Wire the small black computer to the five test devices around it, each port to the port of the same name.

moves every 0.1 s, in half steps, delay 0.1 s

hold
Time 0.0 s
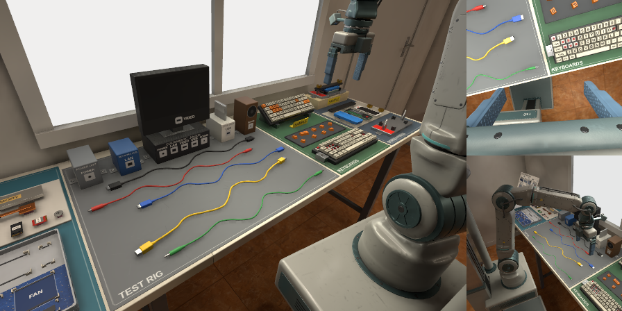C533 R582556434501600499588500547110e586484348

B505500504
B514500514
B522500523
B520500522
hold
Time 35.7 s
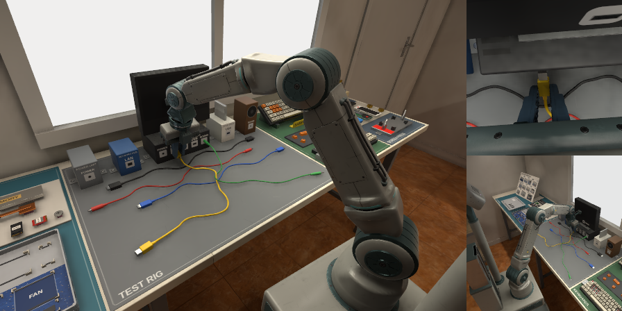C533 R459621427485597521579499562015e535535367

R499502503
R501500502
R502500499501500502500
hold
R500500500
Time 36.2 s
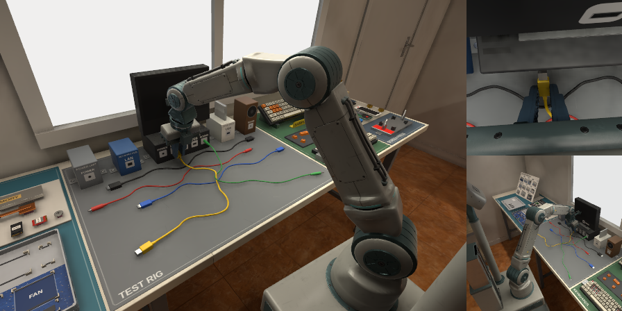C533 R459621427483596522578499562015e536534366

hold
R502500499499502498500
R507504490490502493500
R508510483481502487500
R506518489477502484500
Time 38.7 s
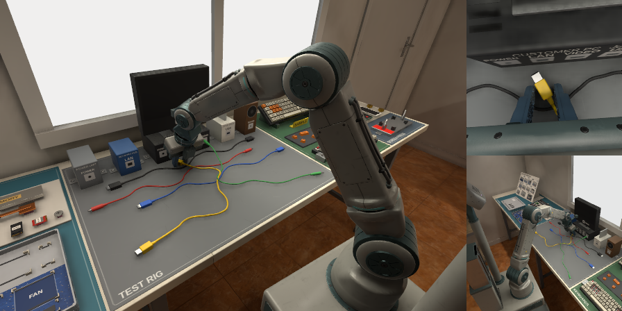C533 R460628425475591532579500561027e537532361

hold
hold
R501500502500480500500
R503498503500458500500
R504500505500448500500
R503504501500452500500
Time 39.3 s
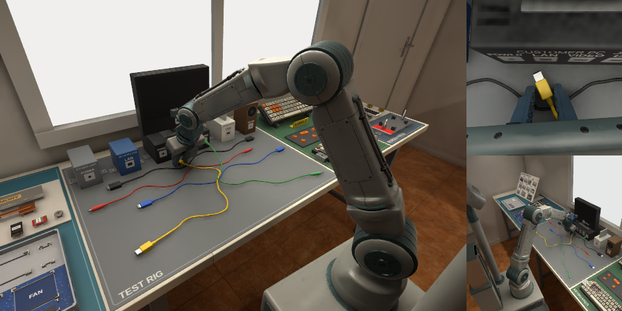C533 R460628425469591527566500575027e542531367

R502504499500470500500
hold
R502504499499498498500
hold
R502504499499500498473
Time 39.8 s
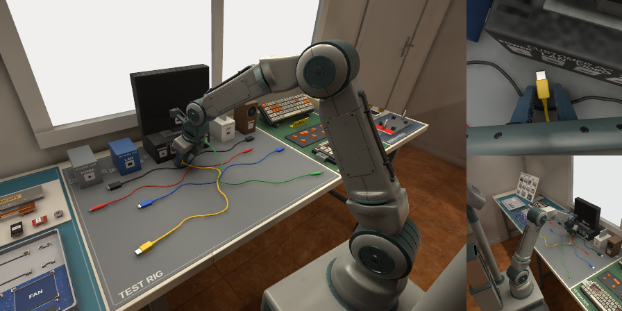C533 R460628425464591521551500586027e545532370

hold
hold
hold
R503500501499504498500
R503488501499510498500
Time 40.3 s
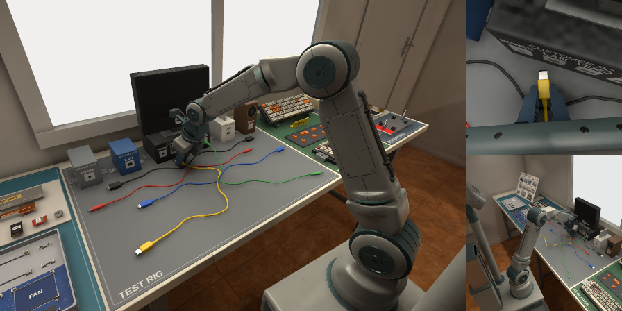C533 R460628425465591521551500586015e545532370

R502474499500518500500
R499474498501522502500
R500484500500522500500
R500492500500520500500
R500492500500520500500
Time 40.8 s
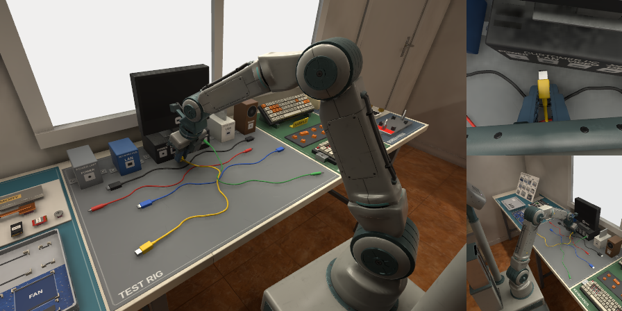C533 R461623425469591527566500576015e543530365

R500492500501520502500
R498492501502520499500
R500492500502520499500
R500492500500518500500
R502496499500512500500
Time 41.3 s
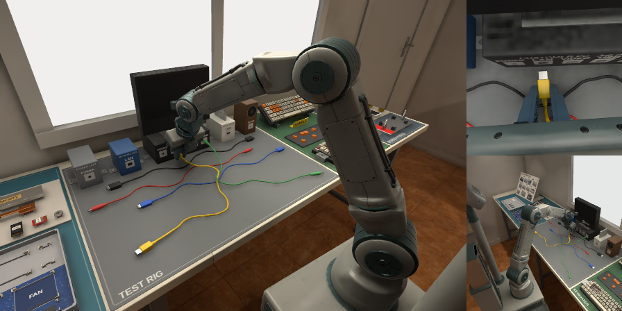C533 R461621425474591533578499562015e541530360

hold
hold
hold
R494500507
R491498513499498503500
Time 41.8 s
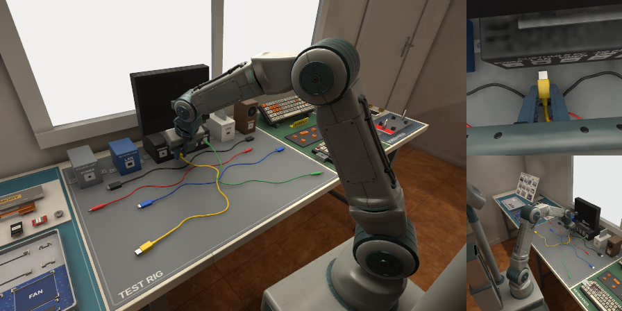C533 R460621425475591534579499561015e540531360

R491500513
R492498510
R490498511
R489500514
R489500518
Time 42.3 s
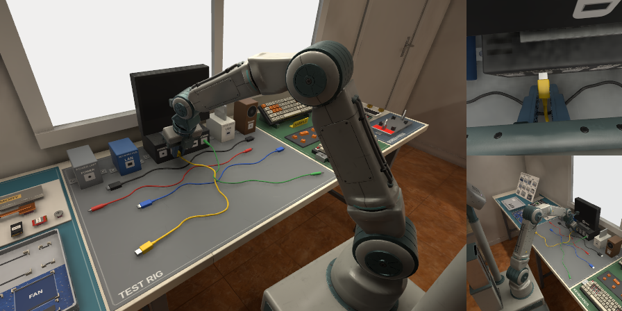C533 R458621428474591532579500561015e538532363

R485500520
R482500523
R481502526
R482500523
R483502521
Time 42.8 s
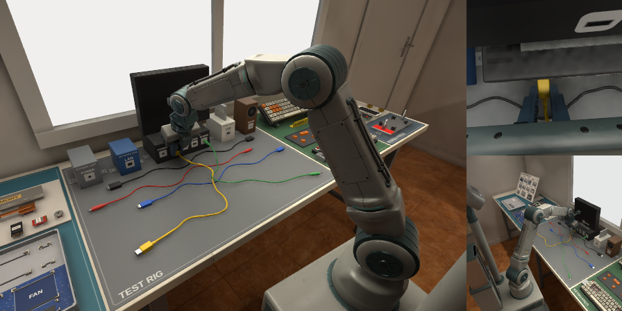C533 R457621429476592531579500561015e536534365

R489500514
R494500507
R499500503
R502500499
hold
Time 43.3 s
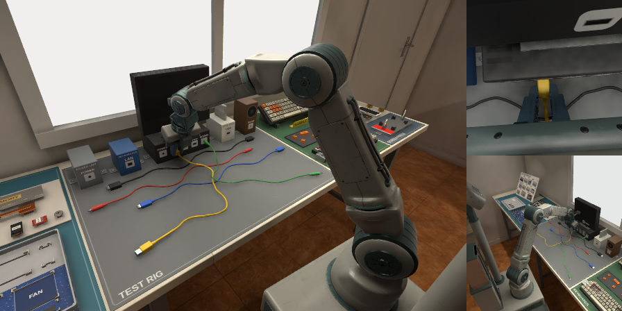C533 R457621429475591532579500561015e538533364

hold
hold
hold
hold
R502498499
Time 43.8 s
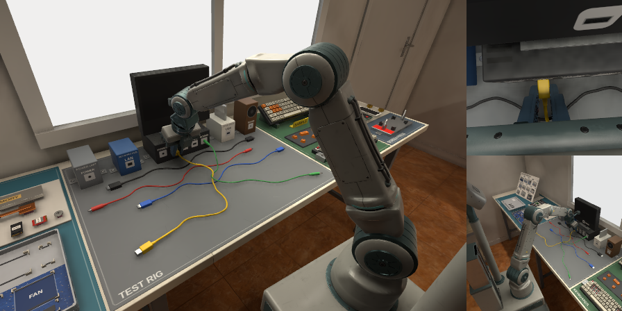C533 R457621429474591533579500561015e538533364

hold
hold
R503498497500500500517
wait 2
R500500500
R503486497500494500500
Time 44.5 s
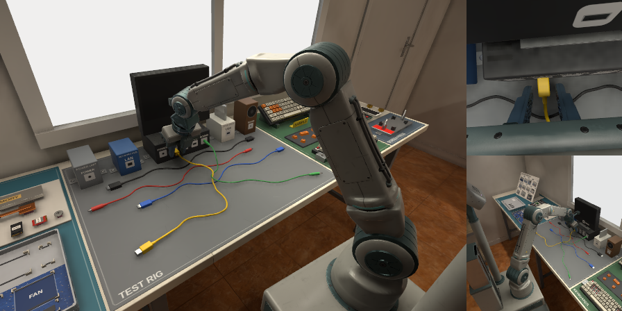C533 R457621429474591533579500561032e538533363

R508458490500482500500
R511438475500466500500
R504440456500450500500
R495460441500442500500
R486486431500440500500
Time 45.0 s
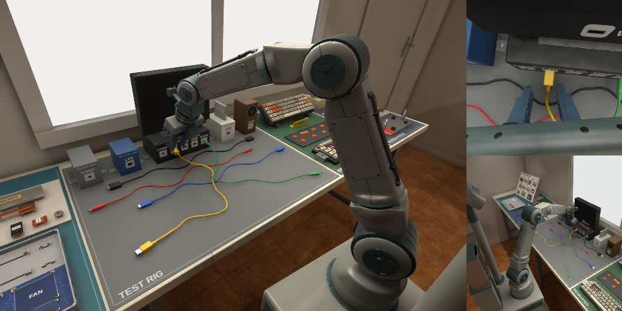C533 R459609422466591524558500581032e549527363

R479502428500438500500
R478506427500438500500
R480506426500440500500
R479506424500440500500
R481506425499438498500
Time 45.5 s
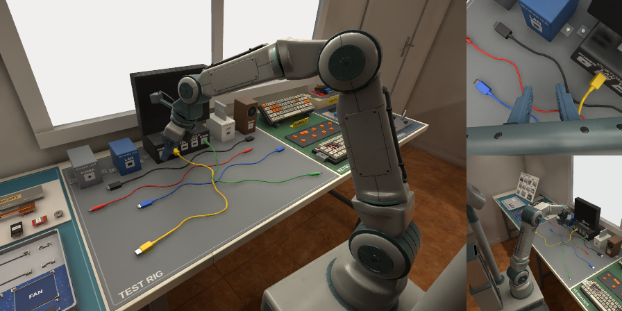C533 R453609402458591502505500600032e552527366

R482506427500438500500
R481518425500440500500
R482538422500440500500
R486554430500448500500
R489556448500464500500
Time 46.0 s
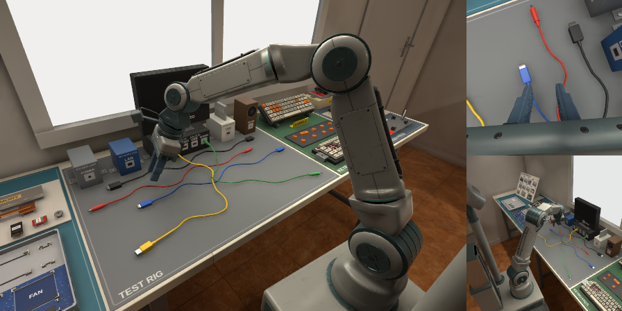C533 R448615382464591480451500587032e547531372

R494542468500478500500
R498520486
hold
hold
hold
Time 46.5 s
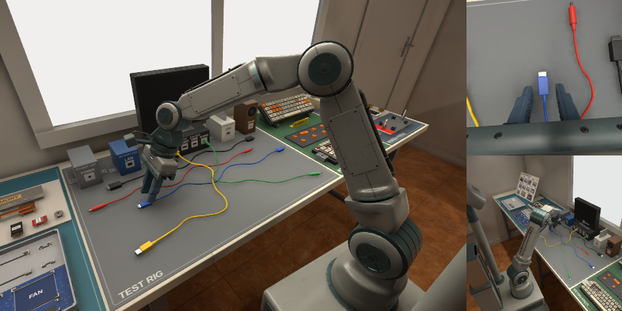C533 R447622376467591475440500580032e545533374

hold
hold
R499500503
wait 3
R497510493
R492522488501498497500
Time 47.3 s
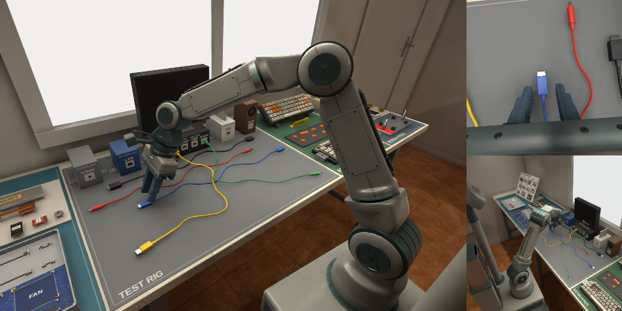C533 R447622376467591475440500580032e544533374

R494530492
R499526498500500500500
R502516499
hold
hold
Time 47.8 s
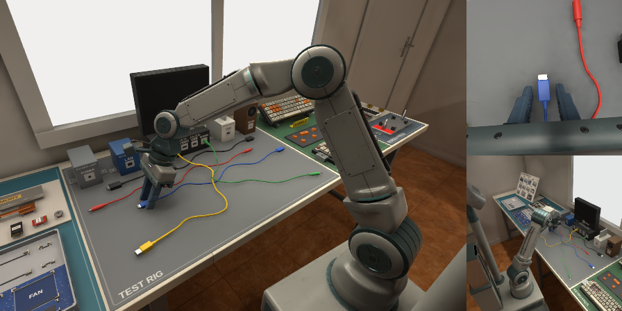C533 R446628375468591475439500579032e542535375

R500504500500500500468
hold
hold
hold
R502490504500506500500
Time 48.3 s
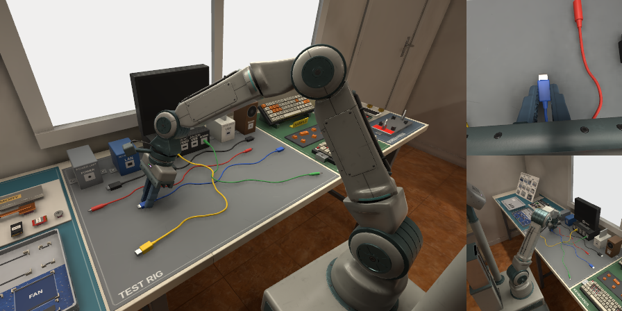C533 R446628375468591475439500579016e542535375

R507464510500514500500
R518434516500526500500
R530416528500540500500
R541426541500550500500
R551454554500556500500
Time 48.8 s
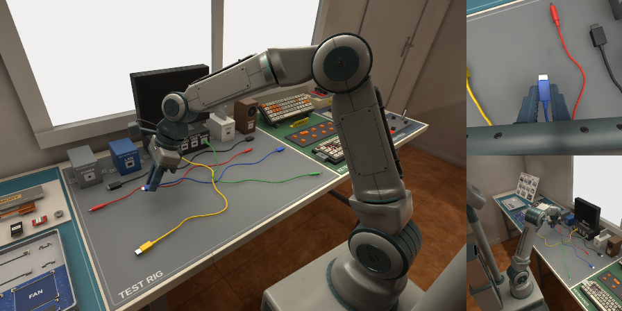C533 R452612381462591486465500593016e552526365

R558482559499558498500
R561496562499556498500
R561498562500556500500
R561498562500556500500
R563500561500556500500
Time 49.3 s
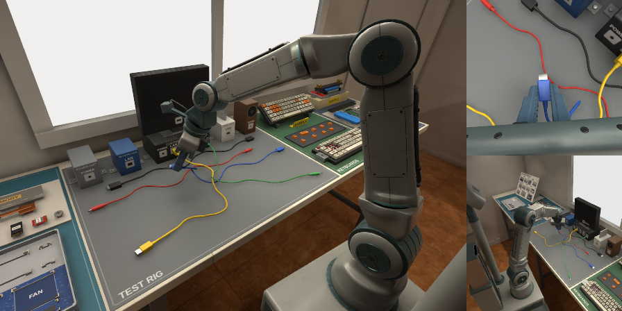C533 R468610397460591506517501599016e563521356

R564502563502556499500
R558504570502558499500
R546512578499558498500
R528524586499552498500
R505532588500542500500
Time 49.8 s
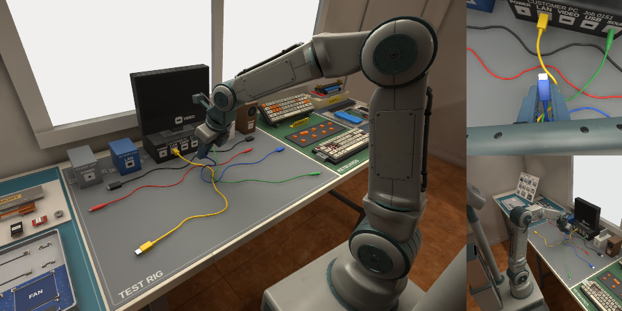C533 R482613417469592525563500577016e563520356

R489534582500532500500
R480534573502526499500
R477528561502518499500
R475518551501510502500
R482508537501506502500
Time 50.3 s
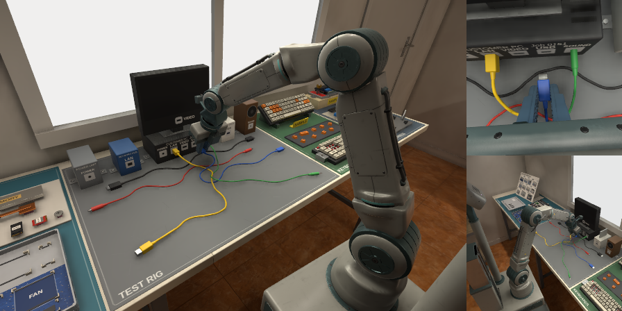C533 R476620435475592532578500562016e551527366

R492502517
hold
hold
hold
R496498506
R493498514503500501500
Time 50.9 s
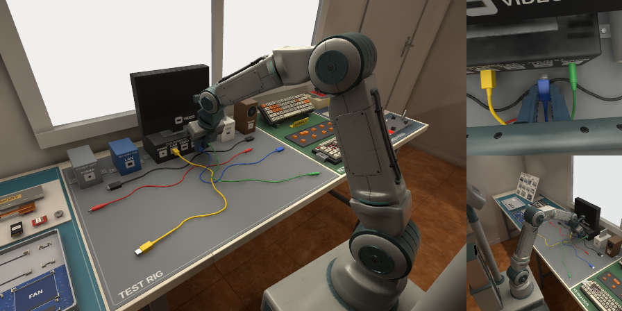C533 R475621437475591532579500561016e550528368

R491498515
R492500510
R492500510
R491500513
R487500519
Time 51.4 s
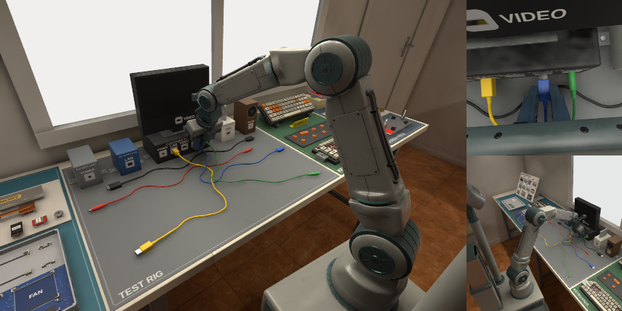C533 R474620440475591533579499561016e548530369

R483500521
R480502524
R477502528
R482502523
R483502521
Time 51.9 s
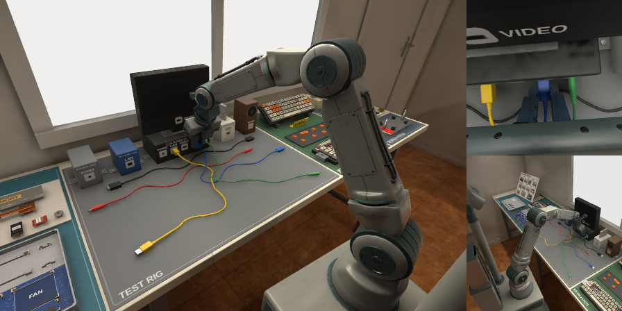C533 R473620441477592531579499561016e546531371

R489502514
R494502507
R499502503504500505500
R500500500
R502500499
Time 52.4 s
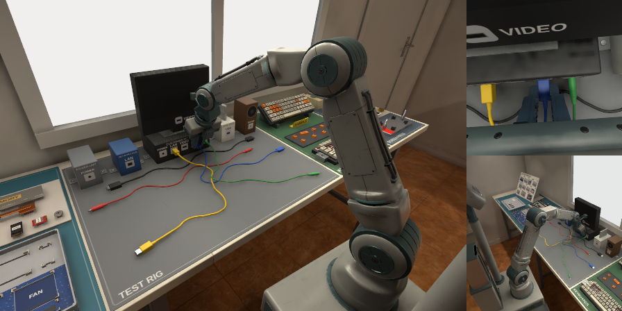C533 R473620441475591533579500561016e547530370

hold
hold
R500500500500500500512
hold
hold
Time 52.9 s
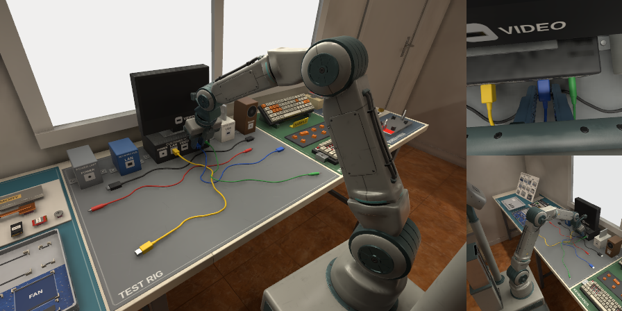C533 R473620441475591533579500561028e548530370

hold
R505484496500506500500
R509458487500518500500
R521442484500534500500
R535444491500548500500
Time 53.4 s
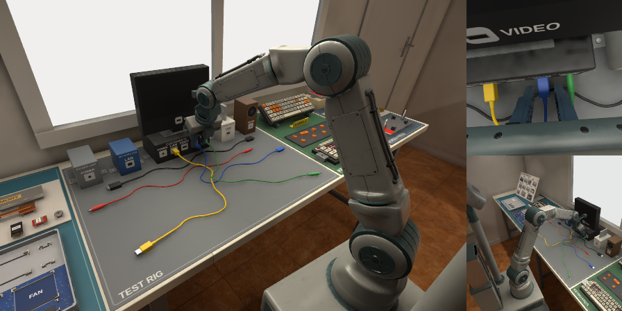C533 R474615440478591535585500553028e549528365

R550462504500556500500
R559486515498560501500
R564502519498560501500
R565508521499560498500
R566506520499560498500
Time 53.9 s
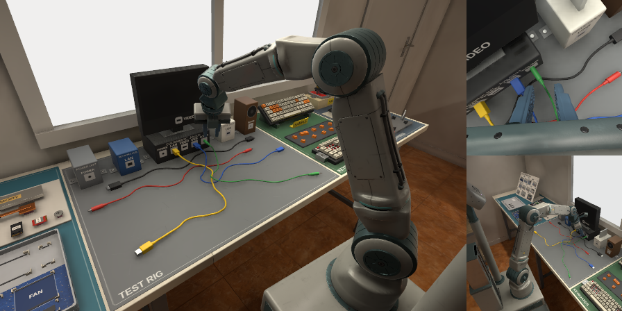C533 R489609442498591541600500503028e548526360

R565506521500558500500
R566506519500558500500
R565508517500560500500
R565520517500560500500
R570538519498558501500
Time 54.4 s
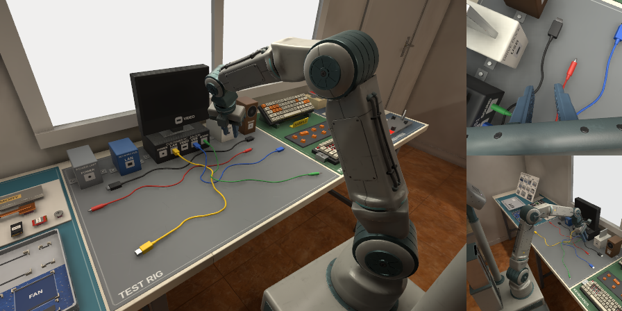C533 R506611447520591536587500450028e545528362

R564552515498550501500
R549554511500536500500
R529540506500520500500
R512518503
hold
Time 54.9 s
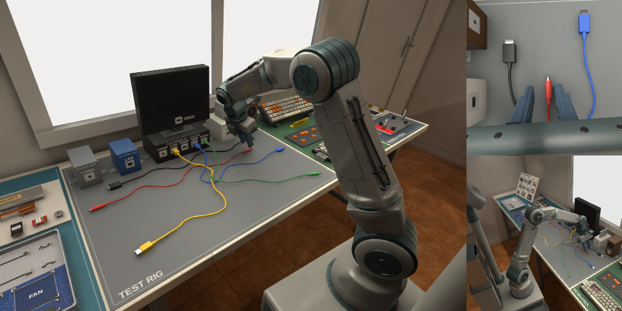C533 R519622450531591526565500424028e541532366

hold
hold
hold
R499512494502506499500
R500524489502510499500
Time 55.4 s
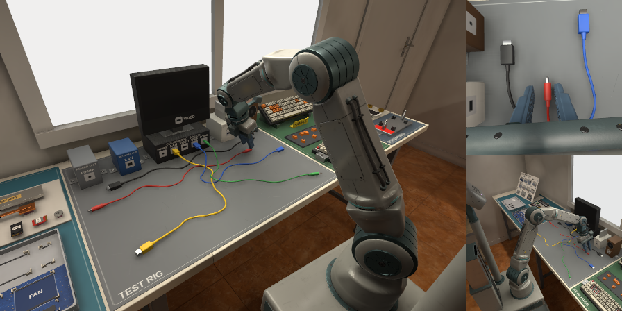C533 R519623450531591526564500423028e541532366

R499530492499508498500
R501524497
R500516500
hold
hold
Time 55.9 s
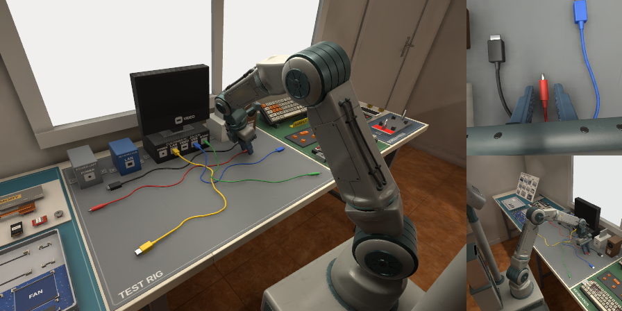C533 R519628448533591525561500421028e538534367

R500504500501500502472
hold
hold
hold
R496490500500494500500
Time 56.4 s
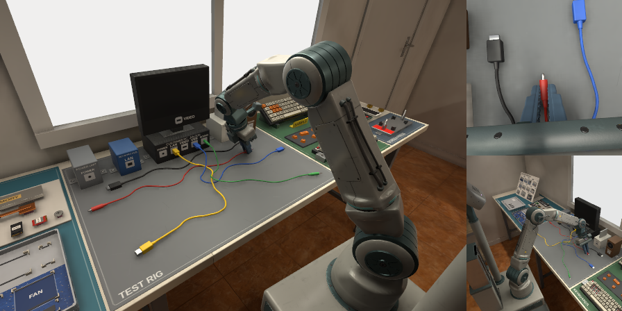C533 R519628448533591525561500420010e539533367

R490466493500484500500
R480436480500472500500
R466416465500460500500
R452426452500450500500
R440456441500446500500
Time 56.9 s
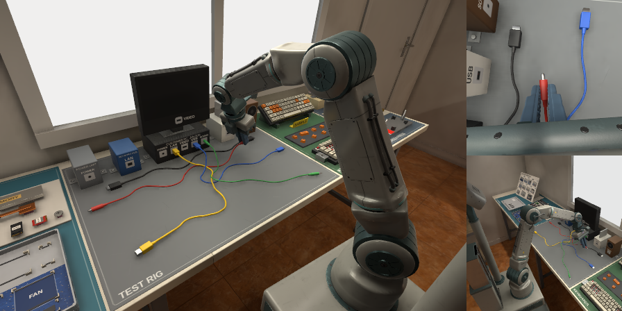C533 R512613441524591533581500442010e548526358

R431484435499444498500
R427498430499442498500
R426500428500442500500
R428500429500444500500
R426502428500444500500
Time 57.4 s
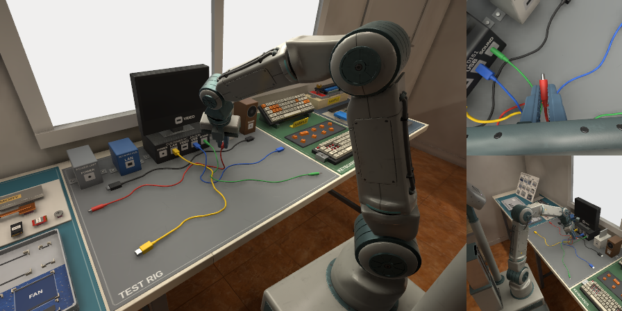C533 R493610423504591541600499491010e554522350

R426502428500444500500
R421506437500444500500
R414512451498444501500
R410522477498448501500
R413530507500456500500
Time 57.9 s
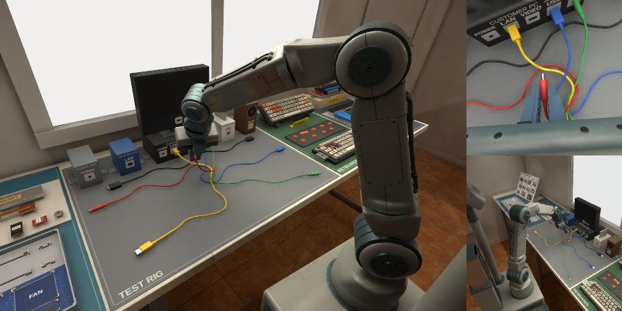C533 R471613409484591538591499541010e551523350

R422536527500466500500
R432536535501476502500
R446526536501482502500
R457516535500488500500
R469508527
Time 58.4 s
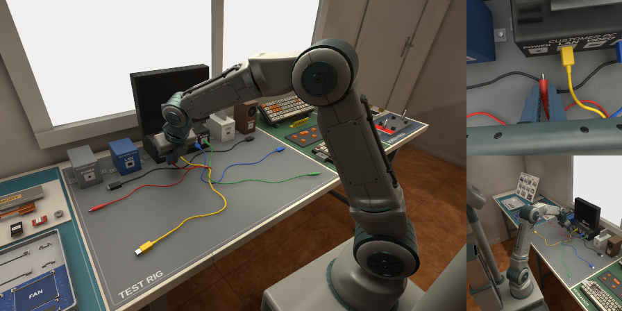C533 R454621417476591533580499561010e538532360

R487504515501498502500
hold
hold
hold
hold
R497496503
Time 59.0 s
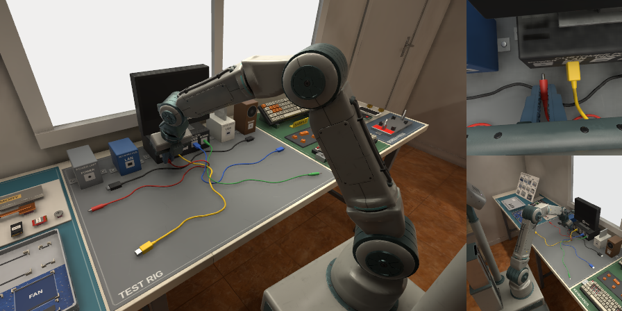C533 R452621419475591533579499561010e537533361

R495492509500502500500
R496494511
R495498509
R493500508
R493502510
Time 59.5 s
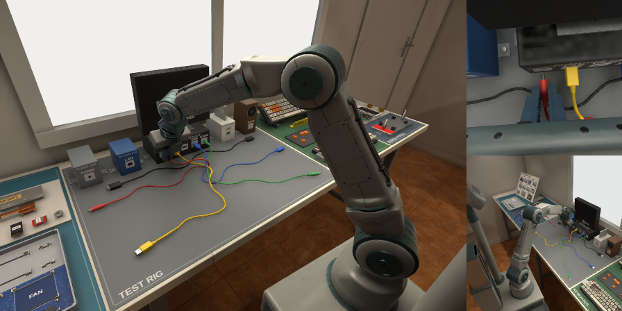C533 R451620421476591533580499561010e535534362

R493502510
R490500511499500503500
R489500514
R486500517
R485500520
